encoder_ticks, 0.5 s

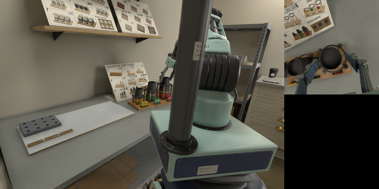R joints 25 54 22 64 -4 45 -37, 753 -99 179, 37 17 -91, 42 -91 0, 91. Torso joints 393. Camera -369 276 445, 93 -16 -33, -16 -99 4
2328,2666,2297,2774,2002,2556,1629,91,393

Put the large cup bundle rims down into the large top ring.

2322,2616,2301,2718,2010,2657,1642,91,393
